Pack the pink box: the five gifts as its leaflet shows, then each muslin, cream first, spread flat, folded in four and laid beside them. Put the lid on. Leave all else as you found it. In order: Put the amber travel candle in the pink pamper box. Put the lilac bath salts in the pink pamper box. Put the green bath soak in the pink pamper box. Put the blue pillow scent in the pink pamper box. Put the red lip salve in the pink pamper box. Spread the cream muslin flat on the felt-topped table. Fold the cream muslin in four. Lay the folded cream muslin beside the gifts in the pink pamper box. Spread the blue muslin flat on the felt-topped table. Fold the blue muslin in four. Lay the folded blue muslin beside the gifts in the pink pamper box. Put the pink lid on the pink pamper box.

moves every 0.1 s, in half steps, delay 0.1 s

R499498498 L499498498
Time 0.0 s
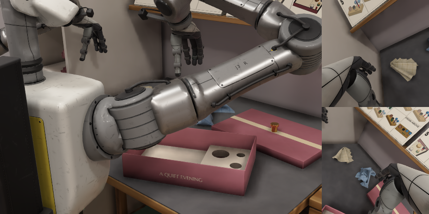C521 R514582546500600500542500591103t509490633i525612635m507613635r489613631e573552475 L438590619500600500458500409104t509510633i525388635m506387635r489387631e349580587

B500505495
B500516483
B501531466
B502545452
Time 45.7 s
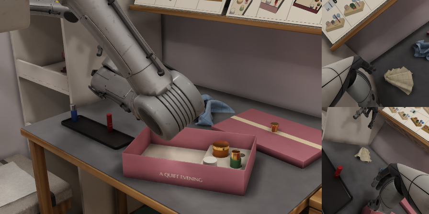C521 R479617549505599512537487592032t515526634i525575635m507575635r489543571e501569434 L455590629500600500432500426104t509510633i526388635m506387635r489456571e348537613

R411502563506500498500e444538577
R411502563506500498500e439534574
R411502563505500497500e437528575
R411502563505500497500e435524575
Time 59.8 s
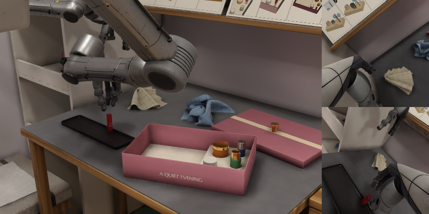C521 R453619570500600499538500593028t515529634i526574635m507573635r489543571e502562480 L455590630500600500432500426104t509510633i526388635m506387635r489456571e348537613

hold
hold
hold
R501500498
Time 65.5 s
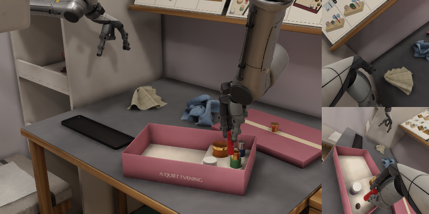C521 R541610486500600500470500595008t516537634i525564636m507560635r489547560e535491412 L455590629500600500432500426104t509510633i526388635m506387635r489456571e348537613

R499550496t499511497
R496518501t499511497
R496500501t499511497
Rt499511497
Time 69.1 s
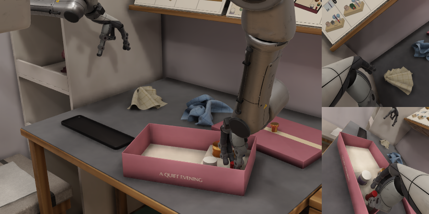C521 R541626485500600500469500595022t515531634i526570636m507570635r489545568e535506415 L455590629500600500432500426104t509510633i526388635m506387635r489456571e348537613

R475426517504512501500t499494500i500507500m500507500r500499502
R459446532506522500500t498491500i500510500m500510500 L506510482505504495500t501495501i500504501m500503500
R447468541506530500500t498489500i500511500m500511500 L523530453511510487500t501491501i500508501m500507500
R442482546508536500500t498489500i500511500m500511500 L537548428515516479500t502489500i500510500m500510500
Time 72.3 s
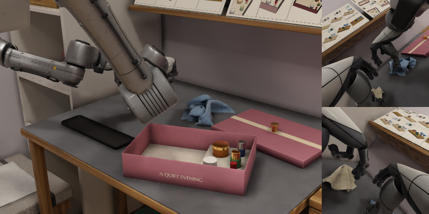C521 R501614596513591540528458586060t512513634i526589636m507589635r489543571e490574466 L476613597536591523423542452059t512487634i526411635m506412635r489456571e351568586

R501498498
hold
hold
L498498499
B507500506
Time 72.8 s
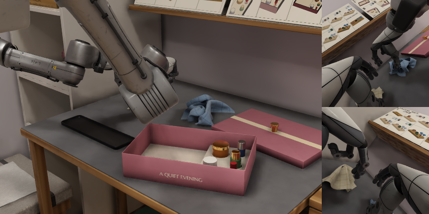C521 R501614595513591540528458586060t512513634i526589636m507589635r489543571e490574466 L476613597536591523423542452059t512487634i526411635m506412635r489456571e351568586

B519499517
B531499528
B540499536
B544499538
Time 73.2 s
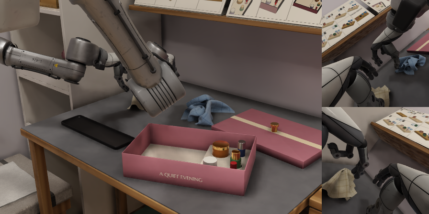C521 R500613608511591541523458588060t512513634i526589636m507589635r489543571e495574476 L474613607535590525426543447059t512487634i526411635m506412635r489456571e352568589

B541499536
B531499528
B518499517
hold
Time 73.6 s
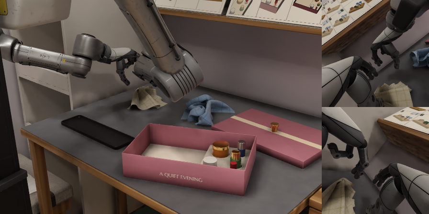C521 R498615630507591541515458590060t512513634i526589636m507589635r489543571e506574498 L473614627532591527431542441059t512487634i526411635m506412635r489456571e351568597

hold
hold
hold
hold
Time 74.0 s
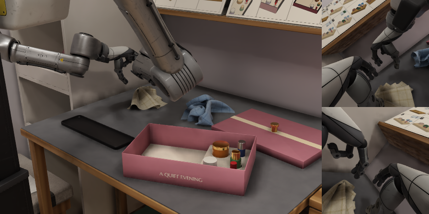C521 R497613629507591542514458590060t512513634i526589636m507589635r489543571e507574500 L471613626532590528432543440059t512487634i526411635m506412635r489456571e351568597

hold
hold
hold
hold
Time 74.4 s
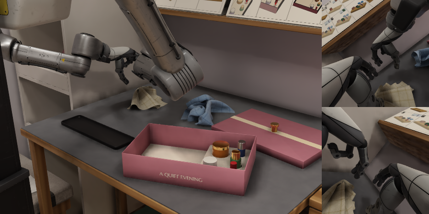C521 R497614630507591541514458590060t512513634i526589636m507589635r489543571e507574500 L472613627532591528432542440059t512487634i526411635m506412635r489456571e351568597

hold
R506534530 L503536497
R510566555 L505570497
R509582551 L503588495500502500500e522526465
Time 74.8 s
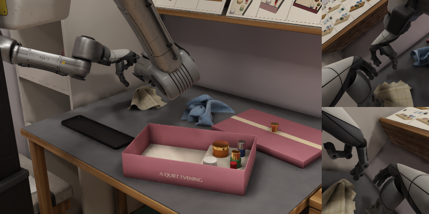C521 R498618634507591541514458590060t512513634i526589636m507589635r489543571e505574502 L472618627532591528432542440059t512487634i526411635m506412635r489456571e352569596

R506578530502502499500 L501580496
R501566510 L501566496
R497552497 L499552496
R498538494500500500500 L499536496m500499500
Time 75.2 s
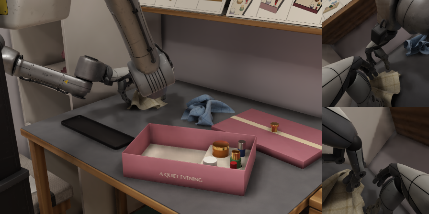C521 R499634640507591542515458589060t512513634i526589636m507589635r489543571e491576512 L473634627532591527431542441059t512487634i526411635m506412635r489456571e355574588

R499528496 L499526498
R499516498 L500514500
R501516498t500498500 L501514502
Rt499495500 Lt499505501
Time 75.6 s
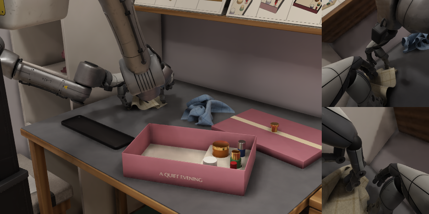C521 R499637639507591541514458590055t513517634i526589636m507589635r489543571e486576515 L472637626532591528431542441056t513483633i526411635m506411635r489456571e357576586

Rt499494500
R501510502t499492501 L502510501t499507501
R499504488504504501500t498491501 L498506499t499508501
R494500470504510501500t498490501 L490502492e487502497
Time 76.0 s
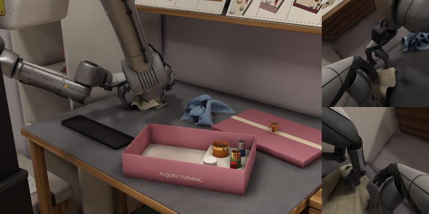C521 R499638639507591540514459590053t513519633i526589636m507589635r489543571e487576515 L472637626531591527431541441055t513482634i526411635m506411635r489456571e357576586

R488496445504516501500t498486501 L479500485t498510501
R483496420504520501500t497484501e457536416 L467500478t498513500
R484498407504520499500t497483501e450534412 L461500471t498514500
R484500407502520499500t497484500e445528417 L461500471t498515500
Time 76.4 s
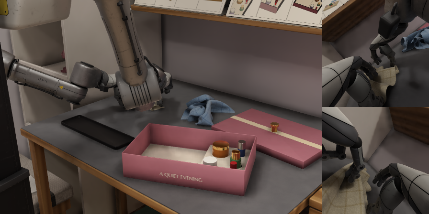C521 R497637630510591540522459588054t513518634i526589636m507589635r489543571e483582503 L469637624532591527431542441054t513481634i526411635m506411635r489456571e353576586

R483504411500520500500t498485500e457520422 L464502474t498513500
R484506415500520500500t498487499e478512425 L461504479
R480506416499516498500e502508423 L453506479
R476508415e521504422 L442506478
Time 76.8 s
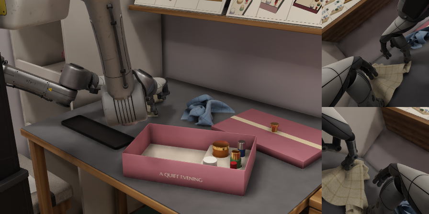C521 R493636610516591539535458584060t512513634i526589636m507589635r489543571e476586486 L461637618532591527431542441060t512487634i526411635m506411635r489456571e345576582

R471506415500504500500e523500422 L432506479t498511499
R469506415e504498422 L429506482
R467506416500500500500e488496423 L428506484
R466506420e480494425 L430504485
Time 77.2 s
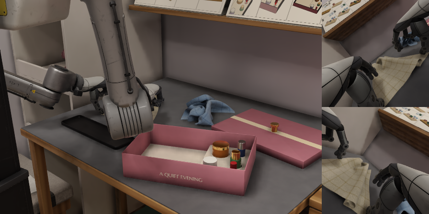C521 R488636593517591538538458583060t512512634i526589636m507589635r489543571e479586470 L448637614532591527431542441059t513487634i526411635m506411635r489456571e334574579

R475504436 L443502488
R484494455t498490500 L461494492t498511500
R492458477 L480458495
R502422485t499495500e522494480 L489424499501498502500t499506500e472470528
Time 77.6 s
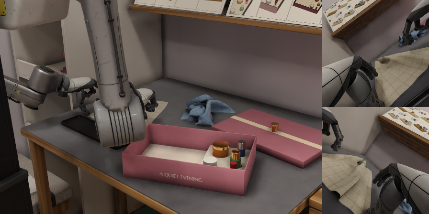C521 R483635582517591538537458583067t511505634i526589636m507589635r489543571e475585457 L437636612532591527431542441067t511494634i526411635m506411635r489456571e324570576

R529418468491500504500t501506500e555486473 L480432495494496508500t501495500
R555438440482500509500t502510500e581474462 L462468487488494516500t501491500
R565452425476500511500e594466457 L452488482483492521500t501491500
R568454420474500511500t501505500e596458458 L450492482483492521500
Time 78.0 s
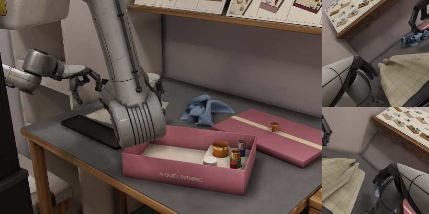C521 R490621574514594531539466586063t512510634i526589636m507589635r489543571e485582451 L431625611525594522431533436064t512491634i526411635m506411635r489456571e318564582

R568452420472500512500e597452460 L450494484481492522500
R564454427474500511500e590448466 L453494488482492519500
R540470454483500507500e559464480 L468496490489496513500
hold
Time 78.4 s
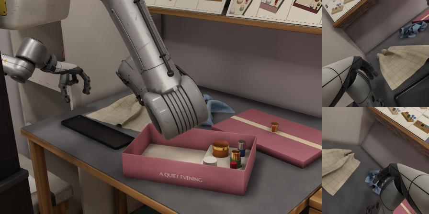C521 R504612558506599514541484590060t512512634i526589636m507589635r489543571e504573442 L421624607511599511431515429060t512488634i526411635m506411635r489456571e313557587

R500498494 L498498499
hold
hold
R499500498
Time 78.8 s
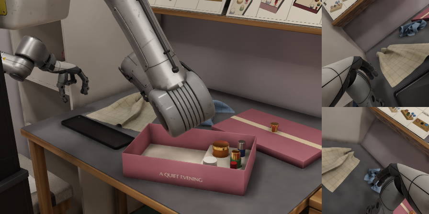C521 R504611557506599513541486590060t512512634i526589636m507589635r489543571e507571441 L420624607510599510431514429060t512488634i526411635m506411635r489456571e312556588

R500504523502500499500 L517500510506496498500
R499510566508500498500 L546500533514492496500
R499516599509500496500 L571500550520488497500
R498518610511500495500 L579502556522486496500e581550501
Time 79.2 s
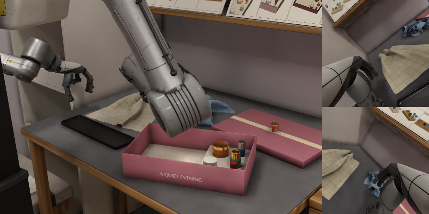C521 R504613566507599516541483590060t512512634i526589636m507589635r489543571e506573447 L427624612511598517434519428060t512488634i526411635m506411635r489456571e316560588

R498518610511500495500 L579502556524486496500e585544502
R498516608511500495500 L578500554526488495500e585540500
R498514608513500494500 L578498552525488493500e589536499
R498514608513500494500 L578500552525486493500e593530500
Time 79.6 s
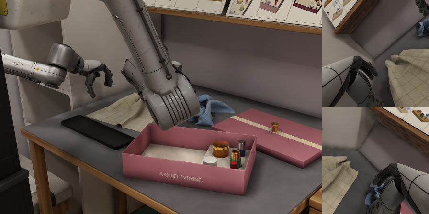C521 R504617590510597522540476588060t512513634i526589636m507589635r489543571e502579467 L443625625511594534441533426060t512488634i526411635m506411635r489456571e334569588

R498516608513500494500 L560500540519488495500
R498516610513500494500e478500597 L530498519
R496516611513498494500
R496514609513498494500 L498498499
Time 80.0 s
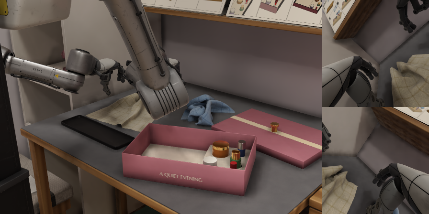C521 R504621613514594530539467586060t512513634i526589636m507589635r489543571e497581486 L453625633510589544447542426060t512488634i526411635m506411635r489456571e348573588

R498516608513500494500
R499516608513500494500
R500528585510500497500e468478589 L499514498
R499548542506500498500e476484556 L499542498
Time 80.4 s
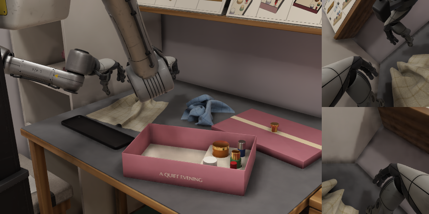C521 R503624637517591537537459584060t512513634i526589636m507589635r489543571e490578507 L453625633510589544447542426060t512488634i526411635m506411635r489456571e348573588

R500558506 L501556498
R500552494 L501552496
R502538493 L499536496
R505522495 L498520499
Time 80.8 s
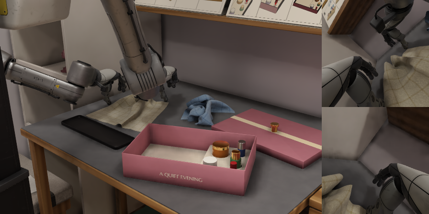C521 R503636640518591538537458583060t512513634i526589636m507589635r489543571e485576515 L453636633510589544447542426060t512488634i526411635m506411635r489456571e350575586

R518510489 L499510502
R539508477 L496506507
R558506470 L493506512
R564504467t499495500 L492504517
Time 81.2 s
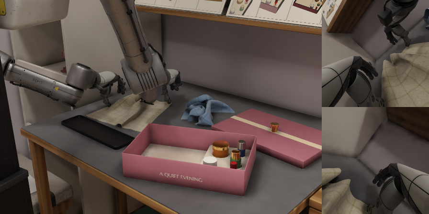C521 R507637637517591538537458583055t513517634i526589636m507589635r489543571e487576515 L452637633511589543447542426058t513485634i526411635m506411635r489456571e351575585

R563504465t499493500 L490504515
R562504461t499492501 L488504516t499503501
R548502469t498490501 L491504513t499504501
R526502481t498489501 Lt499505501
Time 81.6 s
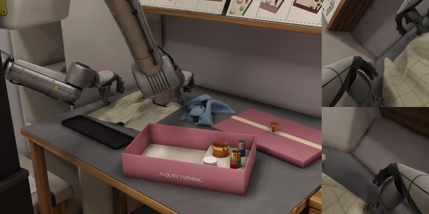C521 R519637631517591539537458583053t513519634i526589636m507589635r489543571e493577509 L451637636510590543447542426057t513484634i526411635m506411635r489456571e349575586

Rt498488500 L497504503t499506500
Rt498488500 Lt499506500
Rt498487500 Lt499507500
Rt498486500
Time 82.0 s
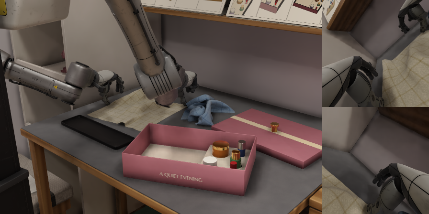C521 R521637630517591539537458583055t513517634i526589636m507589635r489543571e495577508 L451637637511590543447542426057t513484634i526411635m506411635r489456571e349574587

Rt498486500 L505486503t499508500e501494512
Rt498485500 L519448509502502499500e505486526
Rt497484500 L546430517499508498500t500502500
L575448526494518493500t501497500
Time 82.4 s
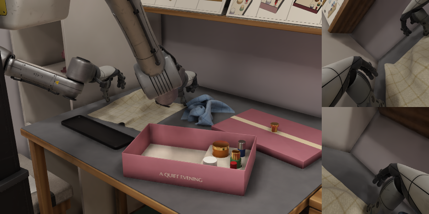C521 R521637631517591538537458583056t513516634i526589636m507589635r489543571e495577508 L453631638511589543447542427064t512492634i526411635m506411635r489456571e349573589

Rt497483499 L595474531492524492500t501496500
L600486536491526490500e566478545
R504506491t497483499 L602490535491526490500t500498500e571476543
Rt497483499 L600496534491526488500e575476534
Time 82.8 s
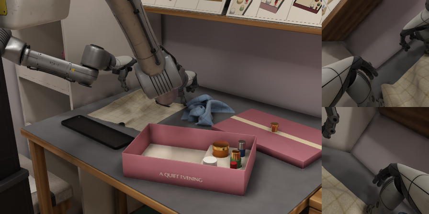C521 R521637631517591539537458583057t513515634i526589636m507589635r489543571e495576508 L473626645523591536437542434061t512488634i526411635m506411635r489456571e360569597

Rt497482499 L582512528491522490500
L547540514
Rt497482499 L518556504499504496500
Rt497483499 L503552495
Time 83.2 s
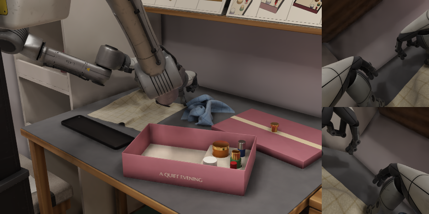C521 R521637631517591539537458583058t513514634i526589636m507589635r489543571e495576507 L487631650531591528432542440060t512487634i526411635m506411635r489456571e374567601

L504534491500504500500
Rt498484499 L513516486500508500500
Rt498485499 L523504479500514500500
Rt498486499 L537504467500518500500
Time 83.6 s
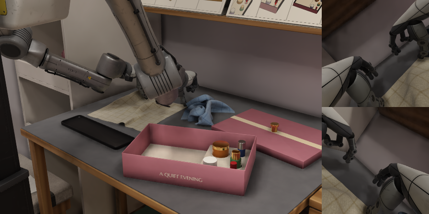C521 R521637630517591539537458583059t513513633i526589636m507589635r489543571e495576507 L489637649533591527430542443058t513485634i526411635m506411635r489456571e378570595

Rt498487499 L546502461500522500500t499503500e534498495
Rt498488499 L547502459500522500500e537500490
Rt498489499 L538502465499518498500t499505500e531504486
Rt498490499 L521502476t499506501e519506485
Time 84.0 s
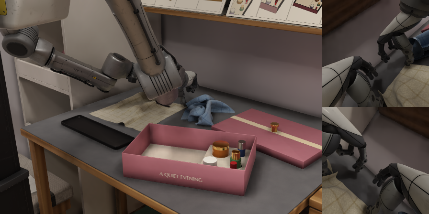C521 R521637630517591538537458583059t513513633i526589636m507589635r489543571e495576507 L498637642536591522422542454056t513483634i526411635m506411635r489456571e384569595

Rt499491499 Lt499507501e507508488
Lt499508501
Lt499509501
Lt498510501
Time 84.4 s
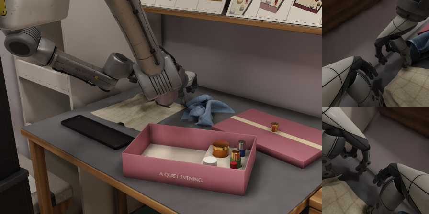C521 R521637630517591538537458583059t513513632i526589636m507589635r489543571e495577507 L499637641536591521420541456056t513483634i526411635m506411635r489456571e386568596

hold
Lt498511500
Rt499492500
L501502489501500498500t498512500
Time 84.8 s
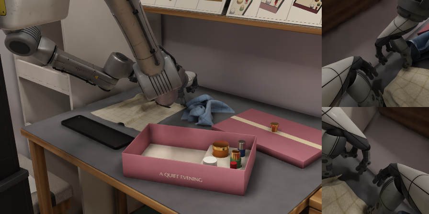C521 R521637630517591539537458583059t513513632i526589636m507589635r489543571e495577507 L500637641536591520420541456057t513484634i526411635m506411635r489456571e386568596

Lt498512500
Rt499493500 Lt498513500
hold
Lt498513500
L499500490t498514500
Rt499494501 L498480492501498496500
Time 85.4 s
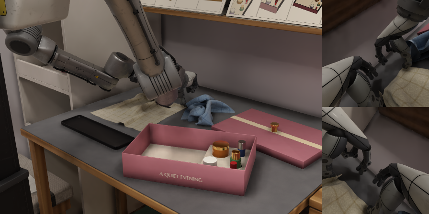C521 R521637630517591538537458583059t513513631i526589636m507589635r489543571e495577507 L500637641535591520420541456058t513485634i526411635m506411635r489456571e387568597

L495456495501494496500t498514500
L486444504503488497500t499507500
Rt499495501 L476454512504482501500t501493500
Rt499496501 L467470523505474505500t502490500
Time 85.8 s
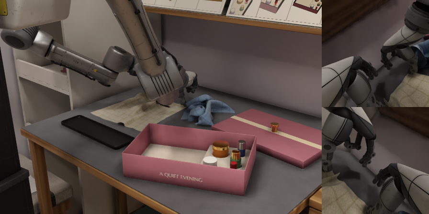C521 R521637630517591538537458583059t513513632i526589636m507589635r489543571e496577507 L498629641535591524423542452071t511498634i526411635m506411635r489456571e382564603

L461482531508468508500t502491500e491490513
Rt499497500 L455490535509464510500t501495500
L456490536509462510500
L456492536511460510500
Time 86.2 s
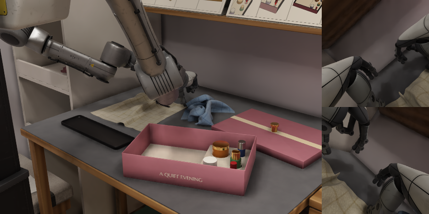C521 R521637630517591538537458583058t513514632i526589636m507589635r489543571e496576507 L489625649524591535434542437060t512488634i526411635m506411635r489456571e378562606

Rt499497501 L458492536511462510500
Rt500498501 L469496523508474508500
L486498510
Rt500498501
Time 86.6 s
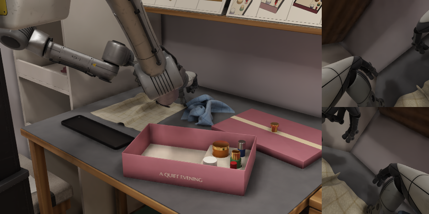C521 R521637630517591538537459583058t513515632i526589636m507589635r489543571e496577507 L481624655511589544447542427060t512487634i526411635m506411635r489456571e378564603

Rt500498502
hold
hold
hold
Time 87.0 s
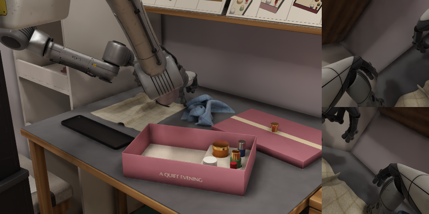C521 R521637630517591538537459583057t513515633i526589636m507589635r489543571e496576507 L481624655511589544447542427060t512487634i526411635m506411635r489456571e379565603

Rt499497501 L502502501
Rt499496501
hold
Rt499495501
hold
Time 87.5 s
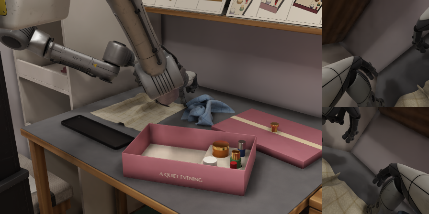C521 R521637630517591537537459584057t513516634i526589636m507589635r489543571e496576507 L482624655510589544447542427060t512487634i526411635m506411635r489456571e379565603

Re507498502
Rt499494500e528488503
Re543480505
Rt499493500e550476508
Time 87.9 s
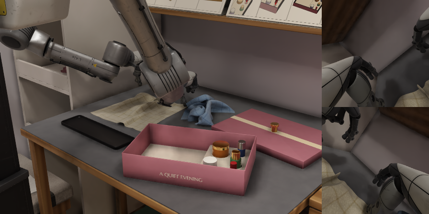C521 R521637630517591537537459584057t513516634i526589636m507589635r489543571e500575507 L482624655511589544447542427060t512487634i526411635m506411635r489456571e379565603

Rt499493500e551472511
R501506498e548466518
Rt499492500e547462523
Re544462526
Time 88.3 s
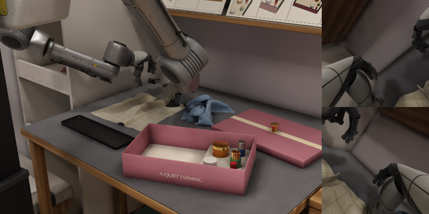C521 R521637630517591538537458583058t513514634i526589636m507589635r489543571e511569509 L482624655510589544447542427060t512487634i526411635m506411635r489456571e379565603

Re539460529
Re533458533
Rt499493501e528456536
hold
